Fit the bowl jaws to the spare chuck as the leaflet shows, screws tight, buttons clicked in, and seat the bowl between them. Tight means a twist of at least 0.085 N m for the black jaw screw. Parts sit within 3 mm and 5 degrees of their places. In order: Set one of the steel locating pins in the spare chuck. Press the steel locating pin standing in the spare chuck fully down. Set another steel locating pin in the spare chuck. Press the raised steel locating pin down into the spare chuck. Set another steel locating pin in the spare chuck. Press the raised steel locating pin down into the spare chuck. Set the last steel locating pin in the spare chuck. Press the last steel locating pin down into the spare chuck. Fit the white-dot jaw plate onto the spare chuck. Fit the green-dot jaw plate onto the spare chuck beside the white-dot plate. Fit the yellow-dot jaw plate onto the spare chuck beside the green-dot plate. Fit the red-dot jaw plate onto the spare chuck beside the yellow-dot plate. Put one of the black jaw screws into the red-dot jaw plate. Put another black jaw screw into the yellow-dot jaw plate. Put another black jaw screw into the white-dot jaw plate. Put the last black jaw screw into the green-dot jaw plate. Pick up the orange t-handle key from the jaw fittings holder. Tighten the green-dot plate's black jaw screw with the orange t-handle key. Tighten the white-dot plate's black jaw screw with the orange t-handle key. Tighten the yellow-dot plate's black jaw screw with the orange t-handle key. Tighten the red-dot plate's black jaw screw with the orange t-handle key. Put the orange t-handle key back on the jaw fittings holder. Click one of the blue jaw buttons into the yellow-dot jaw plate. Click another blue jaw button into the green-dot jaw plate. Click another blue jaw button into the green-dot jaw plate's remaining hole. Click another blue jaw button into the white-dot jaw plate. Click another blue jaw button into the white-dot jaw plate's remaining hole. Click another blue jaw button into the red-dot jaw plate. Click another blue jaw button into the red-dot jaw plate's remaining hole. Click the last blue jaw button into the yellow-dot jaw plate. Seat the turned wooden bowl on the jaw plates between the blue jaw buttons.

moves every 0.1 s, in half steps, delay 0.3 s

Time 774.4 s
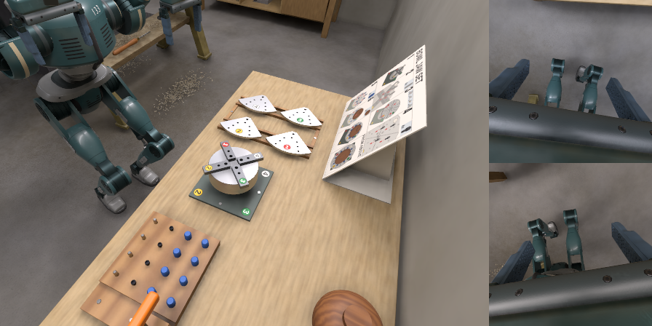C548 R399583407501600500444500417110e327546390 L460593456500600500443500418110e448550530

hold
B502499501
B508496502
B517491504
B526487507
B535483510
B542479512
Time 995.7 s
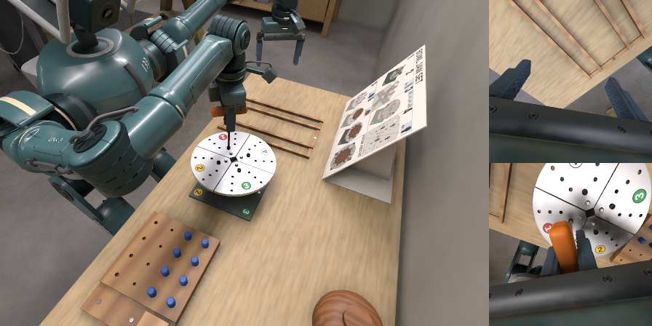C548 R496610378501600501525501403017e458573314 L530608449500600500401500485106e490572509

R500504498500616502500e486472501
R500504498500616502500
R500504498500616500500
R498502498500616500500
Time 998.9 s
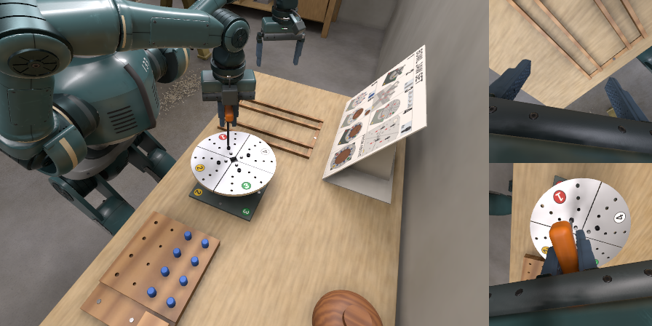C548 R495609378500600501597499522017e437539331 L531608449500600500401500485106e490572509

R500502498498388500500
R500500498500388500500
R499500496500388500500
R501500496500388498500
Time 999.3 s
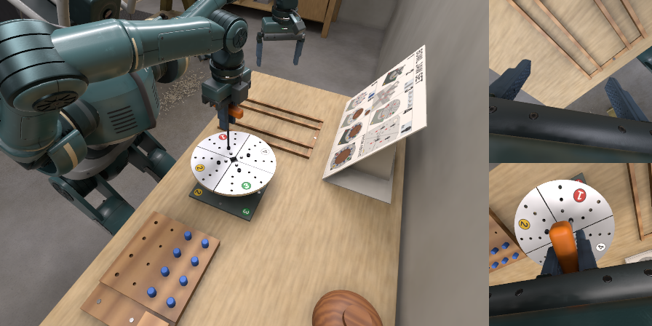C548 R495609378501600501551499586017e441545324 L531608449500600500401500485106e490572509

R502502498500388498500e519530484
R502502500500388500500
R502500500500388500500e515522493
R502500500500388500500
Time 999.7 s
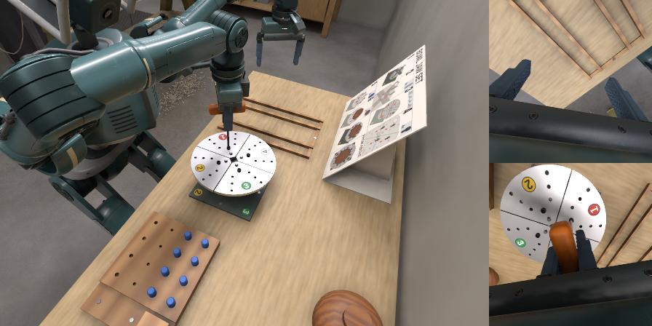C548 R495609377501600501474499596017e446553318 L531608449500600500401500485106e490572509

R502500500500388500500e515522493
R502502500498388500500
R502500500498388500500
R502502502500386500500
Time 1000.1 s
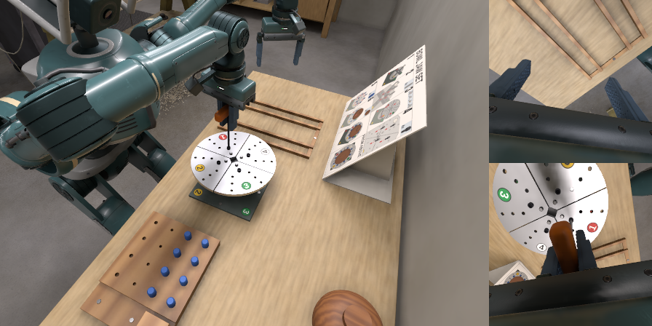C548 R495609377501600501408500539017e450559315 L530608449500600500401500485106e490572509

R502500502500386500500e515528495
R502500502500388500500
R500500502500388500500
R500502502500388500500
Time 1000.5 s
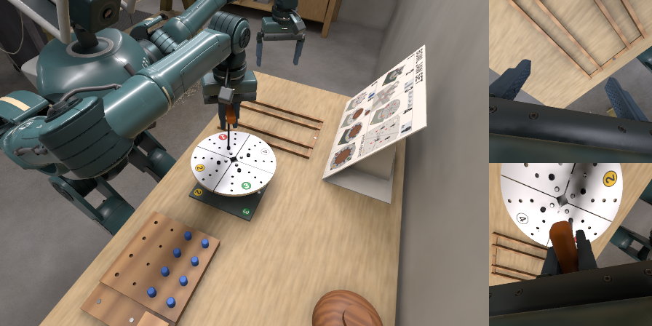C548 R495609377501600501405501470017e453564314 L531608449500600500401500485106e490572509

R500502502500388500500e513522503
R501500504498388500500e503504503
R500502502500394500500e498496502
R500506502500432498500
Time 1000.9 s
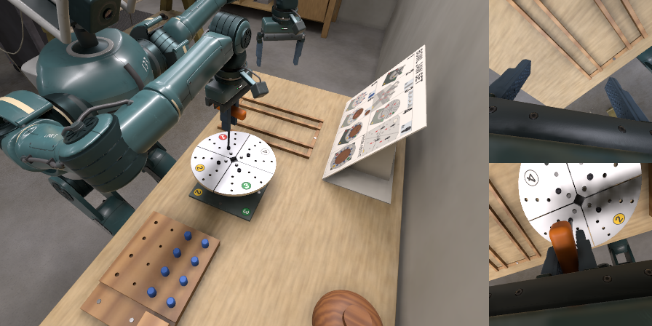C548 R496609377501600501455501410017e456570314 L531608449500600500401500485106e490572509

R500512500500472500500
hold
R500504500500500500500
hold
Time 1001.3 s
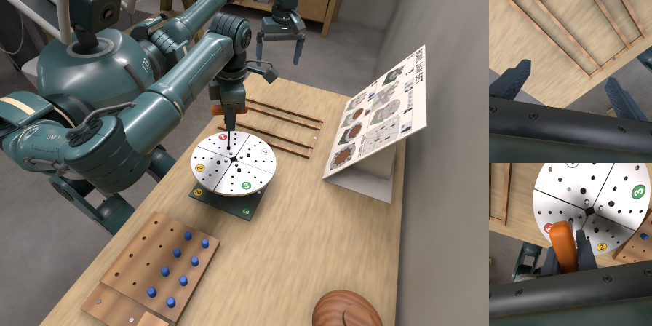C548 R496610378501600501522501403017e457571314 L531608449500600500401500485106e490572509

hold
R500504498500544500500
R500504498500588500500
R500504498500610500500
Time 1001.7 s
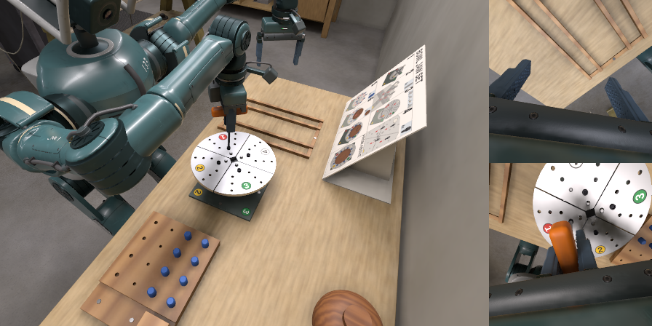C548 R496611378501600501525501403017e457571314 L530608449500600500401500485106e490572509

R500502498500612500500e484470501
R500502498500614500500
R500502498500614500500
R498502498500612500500
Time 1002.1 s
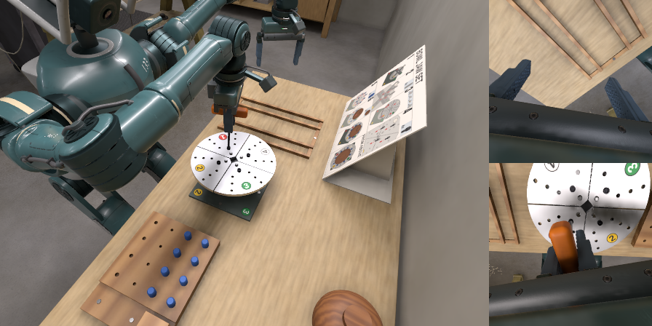C548 R496611378501600501477501403017e456569314 L530608449500600500401500485106e490572509

R498502498502610500500e480470504
R498502498502610500500
R498502498500610500500
R498502500500610502500e482468512
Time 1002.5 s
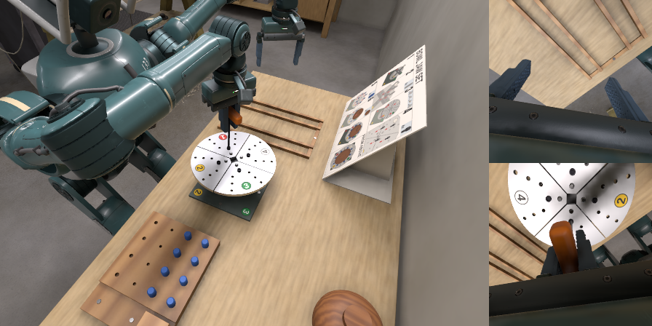C548 R496611377501600501414501450017e453563315 L531608449500600500401500485106e490572509

R498502500500610502500
R498502500500610500500
R498502500500610500500
R498502500500610500500e478466521
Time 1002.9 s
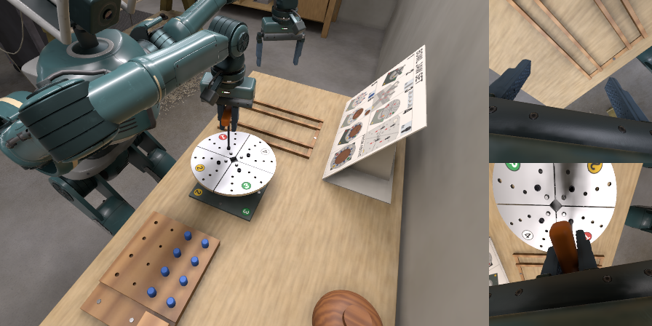C548 R495611377501600501406500535017e448555317 L531608449500600500401500485106e490572509

R498502502500610500500
R498502502500610500500
R498500502500610502500e478466531
R498500502500610502500
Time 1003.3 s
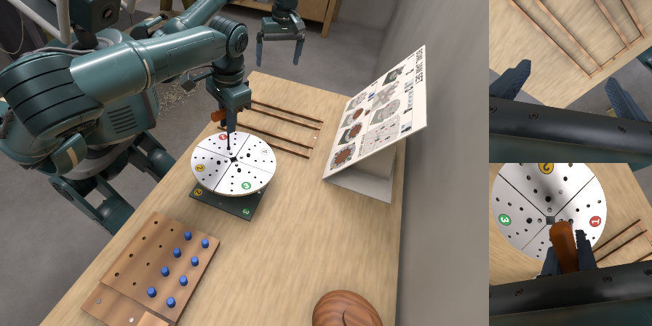C548 R495611377501600501450499587017e445550320 L531608449500600500401500485106e490572509

R498500502500610502500
R500500502500610500500
R500500502500610502500
R500500502500610502500
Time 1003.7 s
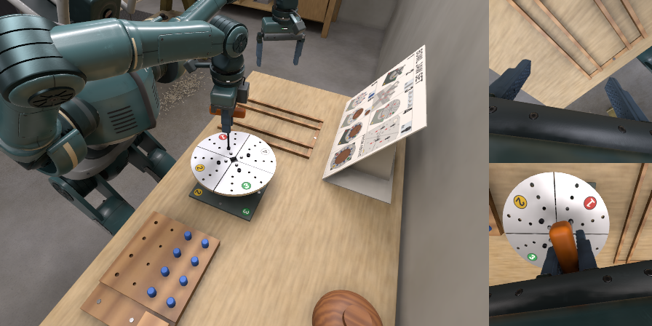C548 R495611378501600501526498596017e440543326 L531608449500600500401500485106e490572509

R500500502500606502500e488484529
R500500502498586502500e500498508
R500500502500564502500
R500500500500552502500e502500500
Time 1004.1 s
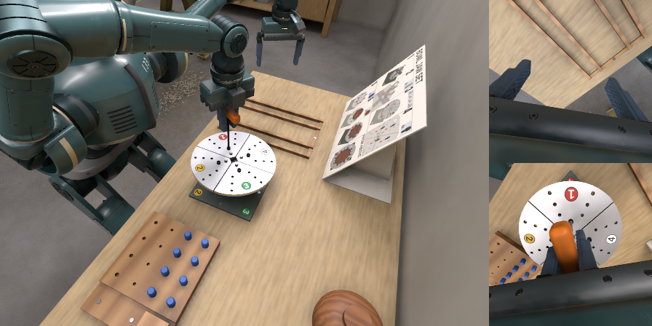C548 R495611378501600502587498549017e436538333 L531608449500600500401500485106e490572509

R500500500500548500500e503504495
R500500500500530500500
R500500500500512502500
hold
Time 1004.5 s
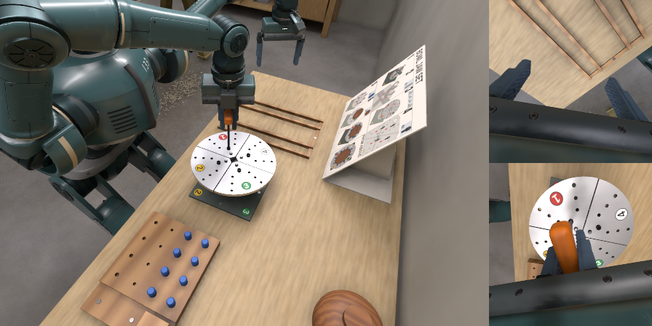C548 R495611378501600501600499499017e435537335 L531608449500600500401500485106e490572509

hold
R498488500500490500500
R498478500500476500500
R497472495500458500500
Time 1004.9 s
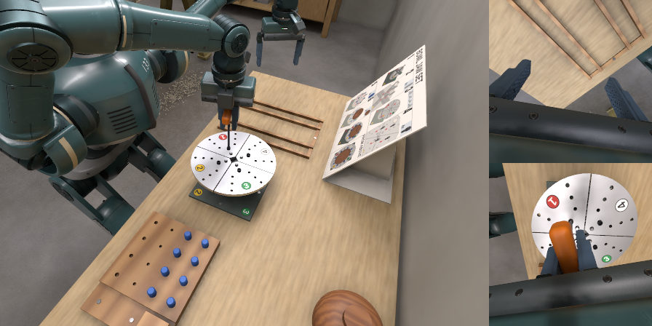C548 R495611378501600501599499486017e436538334 L531608449500600500401500485106e490572509

R495478485500444500500
R491484465500436500500
R485490448500432500500
R479496429500428502500
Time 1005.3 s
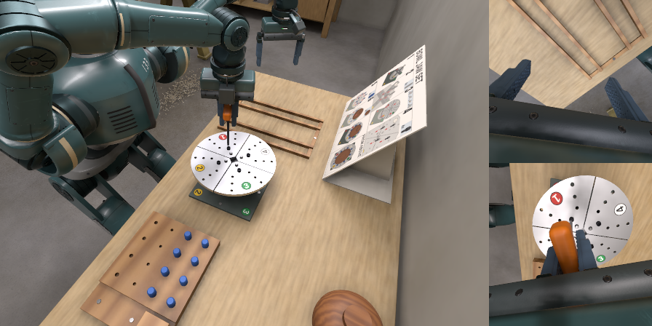C548 R495608378501600501600499502017e436538332 L530608449500600500401500485106e490572509

R473498414498428502500
R471502400498430500500
R467504394500434500500
R467506391500436502500e448538419
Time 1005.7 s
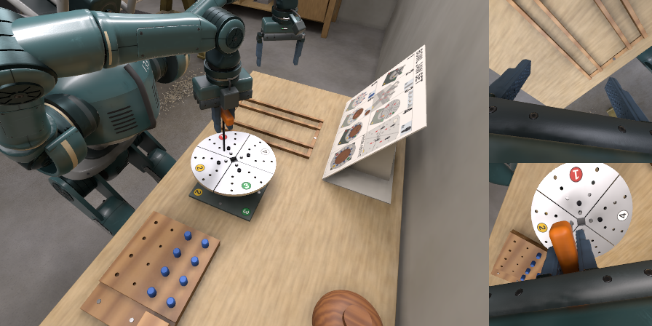C548 R491605365500600501584499554017e432544315 L531608449500600500401500485106e490572509

R466506389498440502500
R466508389498442500500
R468508388500444500500
R468510390500444500500
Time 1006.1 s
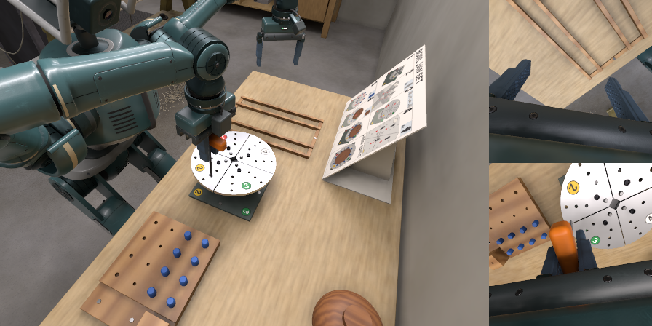C548 R486606346500600501555499584017e424550301 L531608449500600500401500485106e490572509

R467510391498444500500e443546453
R467510391498442500500e443544461
R467512391500440500500e446546467
R468514390500438500500e449550470
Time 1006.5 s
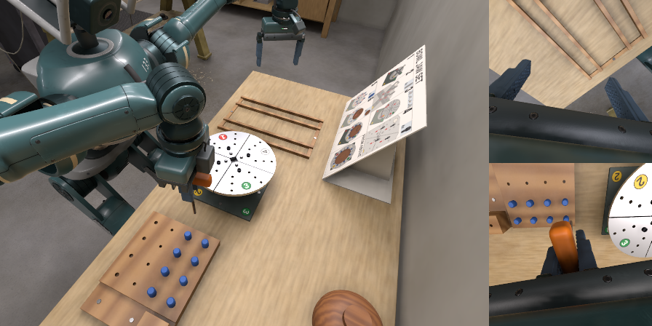C548 R479607323500600500517500599017e413560288 L531608449500600500401500485106e490572509

R469514392500434500500e452548475
R471516400500430500500e459542482
R475518409500428500500e466536487
R478518425500428500500e473530489
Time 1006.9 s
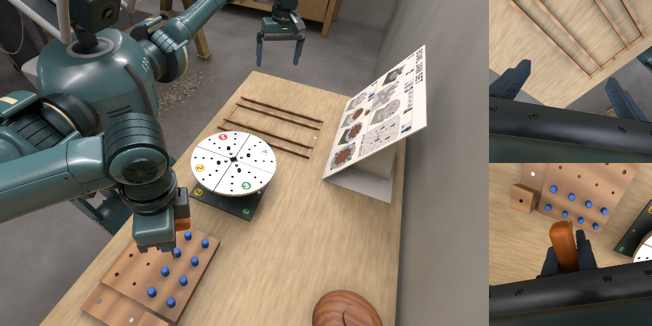C548 R472610300500600500475500597017e401570280 L531608449500600500401500485106e490572509

R484520442500430498500e480524492
R490520463500434498500
R493520479500442500500
R498520492500464500500
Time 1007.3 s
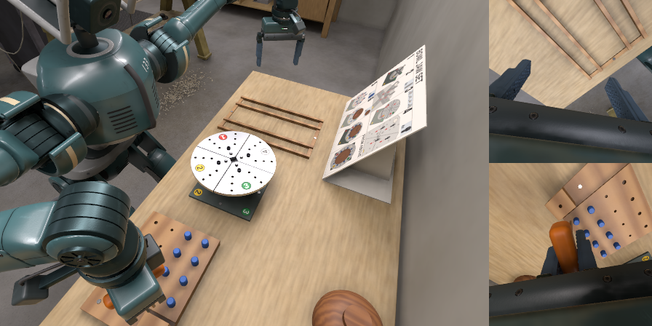C548 R467613280500600500431500573017e394578277 L531608449500600500401500485106e490572509

R500520498
R500514502
hold
hold
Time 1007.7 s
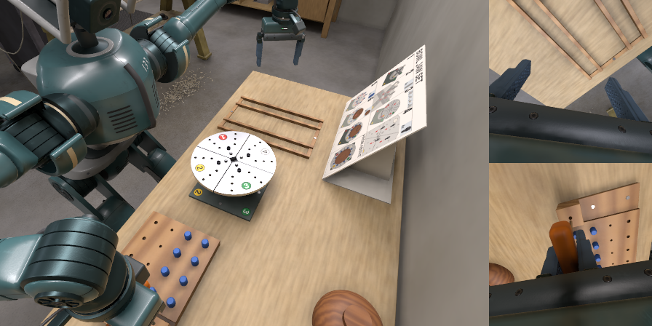C548 R465618275501600500409501541017e391582276 L531608449500600500401500485106e490572509

hold
R500502500
R502506498
R502510498
R500512500
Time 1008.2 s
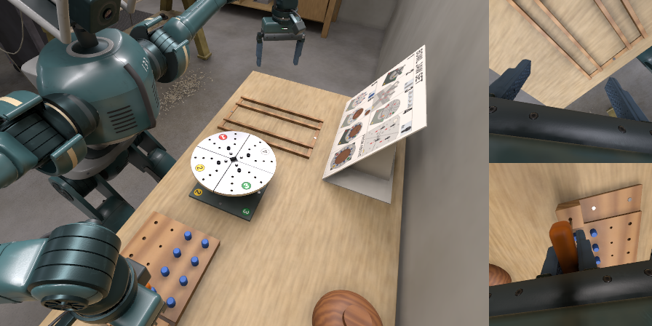C548 R465619275501600500409501541017e391582276 L531608449500600500401500485106e490572509

R500512500
R500512500
R500512500
R500508500
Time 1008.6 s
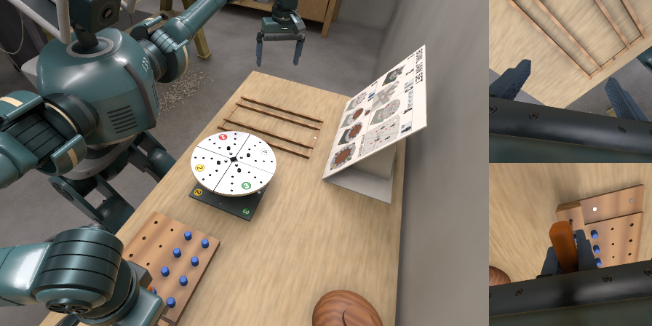C548 R465621275501600500409501541017e391583276 L531608449500600500401500485106e490572509

R500504500
hold
hold
R500502500
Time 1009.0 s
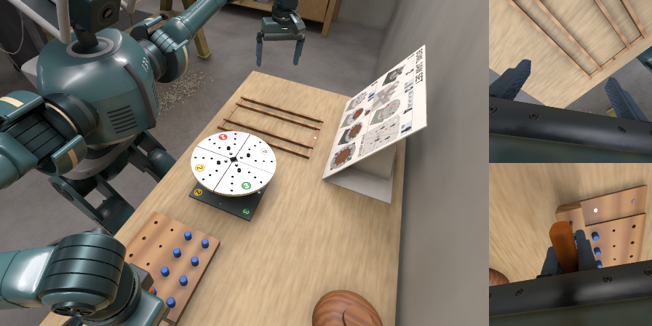C548 R466624275501600500409501541017e391584275 L531608449500600500401500485106e490572509

R500518500
R500536500
R500544500
R500540500
R500526500
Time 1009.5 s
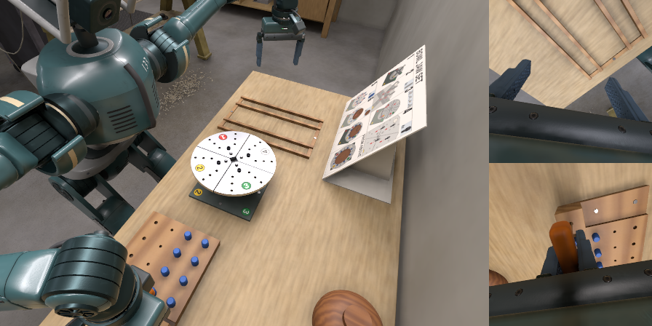C548 R466626275501600500409501541017e391584275 L531608449500600500401500485106e490572509

hold
hold
hold
R500500500500500500510
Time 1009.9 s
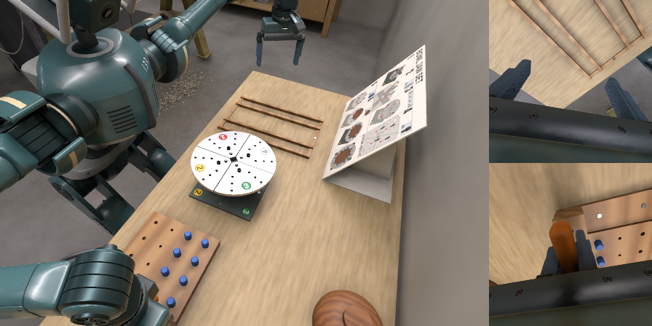C548 R466633275501600500409501541017e390587275 L531608449500600500401500485106e490572509

R500500500500500500509
hold
hold
R504498509496500501500
R512496528491500504500
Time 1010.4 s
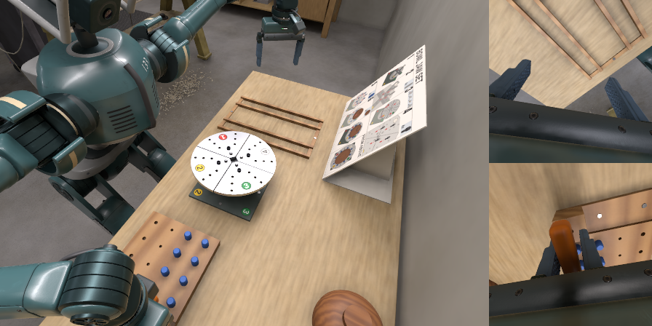C548 R466633275501600500409501541026e390587275 L531608449500600500401500485106e490572509

R523496550485500507500e540468506
R531500567478500511500
R531508569472500512500
R527520560470500513500
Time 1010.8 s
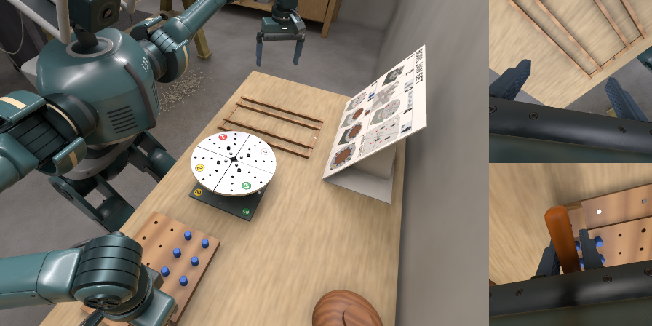C548 R467633278499600496409501541026e391586275 L530608449500600500401500485106e490572509

R519530539470500513500
R508536517470500513500
R498536498474500512500
R493528487481500508500
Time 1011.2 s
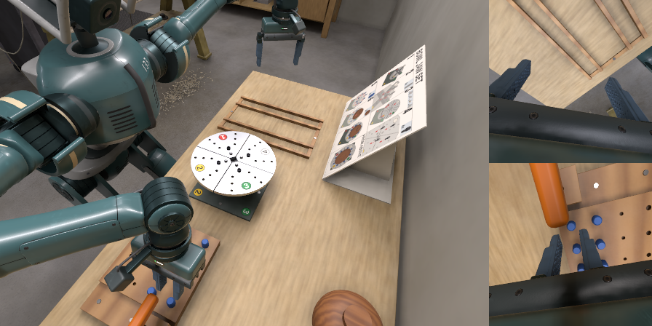C548 R473635292491597476409501540026e405578277 L531608449500600500401500485106e490572509

R492526481489500504500
R492532481e500506498
R493532485
R496518493
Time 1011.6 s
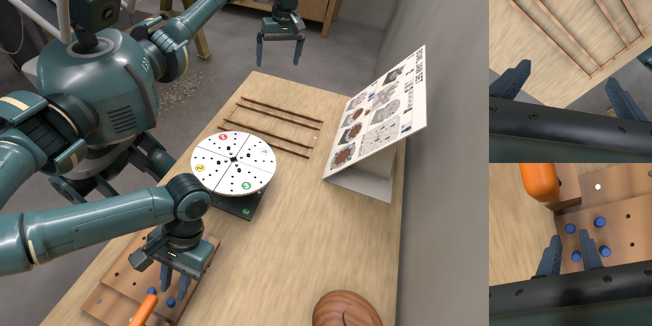C548 R473643291484590460409502540026e415577280 L531608449500600500401500485106e490572509

hold
hold
hold
R500498500500500500474
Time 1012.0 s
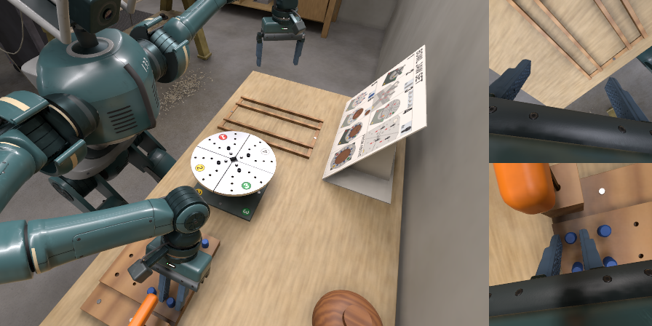C548 R472647289484590459409502540026e415578279 L531608449500600500401500485106e490572509

hold
R498500500
hold
hold
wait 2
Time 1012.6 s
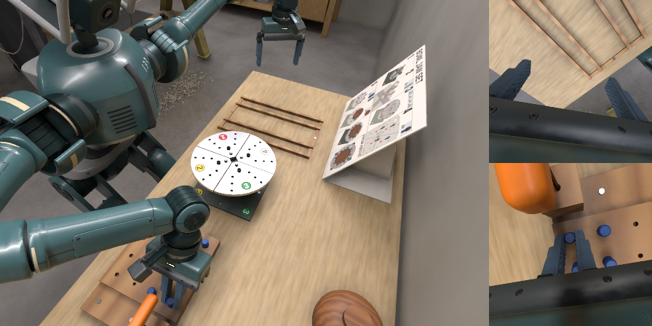C548 R472647289484590459409502540015e415578279 L531608449500600500401500485106e490572509

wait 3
R500492500
R500474500
R502458512
R507448533
R514446558500500502500
R520450584
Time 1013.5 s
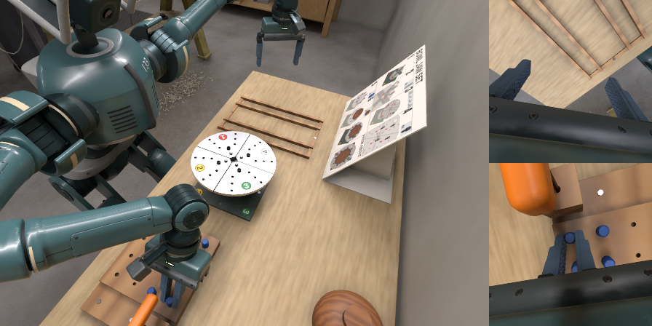C548 R471645289484590460409502540014e414578279 L531608449500600500401500485106e490572509

R523454599e558458541
R522458606e559458547
R522462606e562462552
R522464606e560460559
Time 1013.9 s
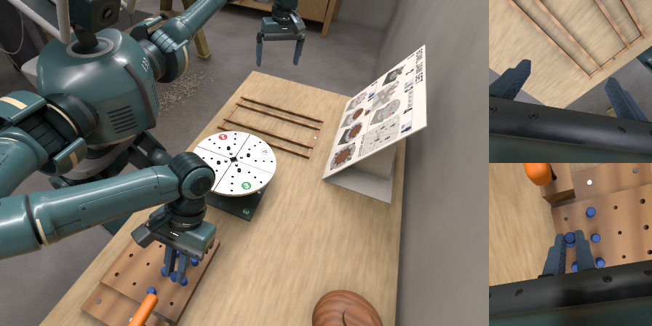C548 R474633303483590460409501540014e423570285 L531608449500600500401500485106e490572509

R524464605e554448572
R523466608e552452579
R523468608e549464577
R523472608e551478577
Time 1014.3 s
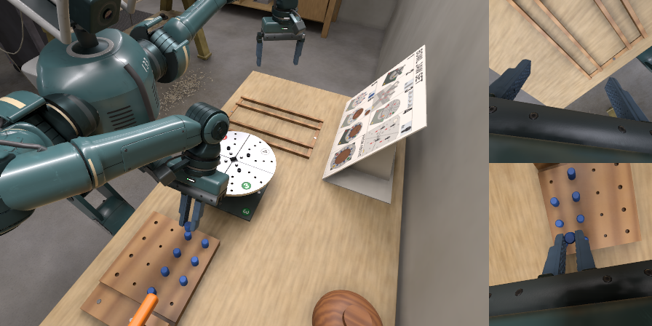C548 R478626322483590460409501540014e432563294 L531608449500600500401500485106e490572509

R522484595502500500500e545488568
R515502572
R509516543
R504522518
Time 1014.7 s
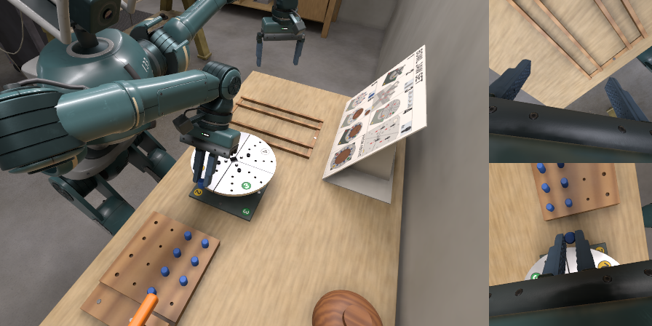C548 R483619345483590460409500540014e443555311 L531608449500600500401500485106e490572509

R500518502
R500510498
hold
hold
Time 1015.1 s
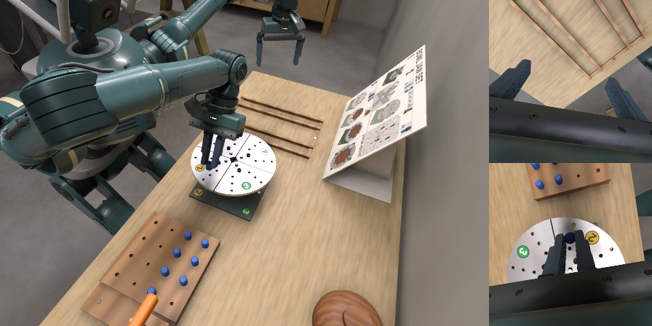C548 R485621355483590461409500541014e449556319 L531608449500600500401500485106e490572509

R502510498
R502518498
R500520498
R500514500
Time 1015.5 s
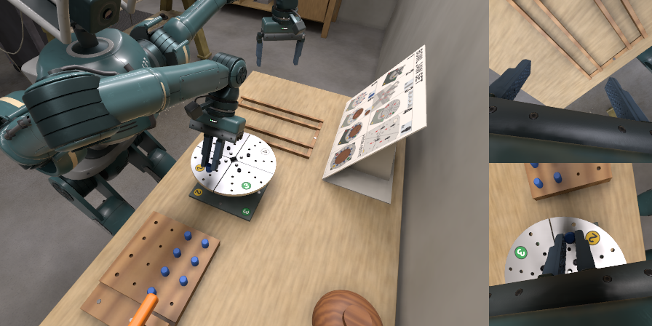C548 R485623355483590461409500540014e450556318 L531608449500600500401500485106e490572509

R500516500
R500520500
R500520500
R500528500
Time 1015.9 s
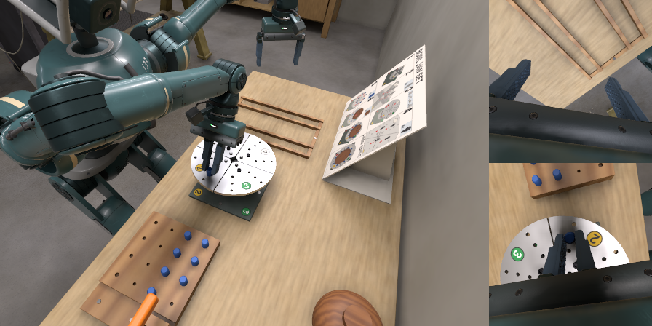C548 R485626355483590461409500540014e450558318 L531608449500600500401500485106e490572509

R500528498
R500524498
R500508498
R500498498
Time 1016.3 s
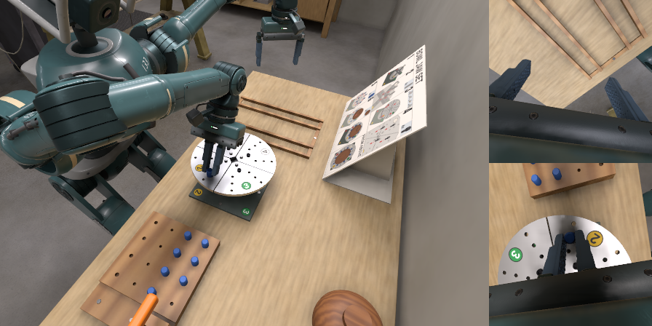C548 R485627355483590459409501541015e451558319 L530608449500600500401500485106e490572509

R500496498
hold
hold
hold
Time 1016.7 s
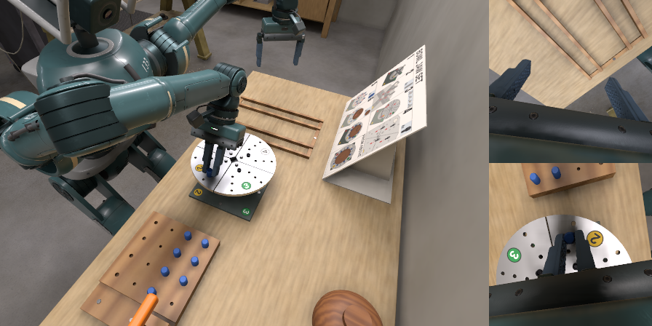C548 R485628355483590460409500540014e451559318 L531608449500600500401500485106e490572509

R500500500
hold
hold
hold
R500500500500500500511
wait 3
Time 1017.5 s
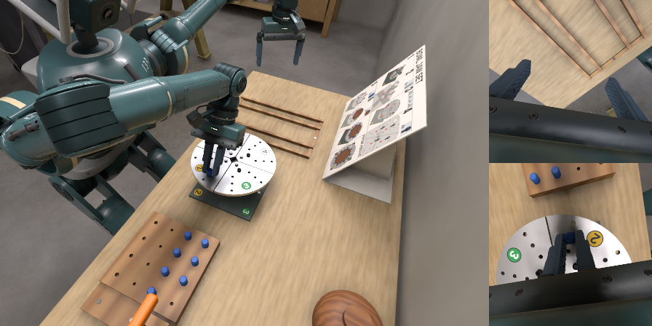C548 R485628355483590460409500540014e451559318 L531608449500600500401500485106e490572509

R500498500
R500482498
R499462496
R493460485
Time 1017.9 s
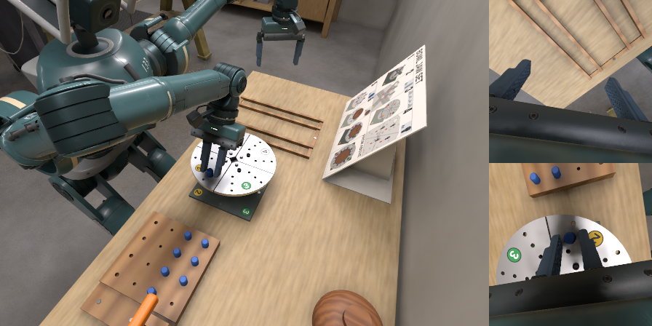C548 R485628355483590460409500540025e451559318 L531608449500600500401500485106e490572509

R487472468
R477494439
R466510415
R461522402e439512423
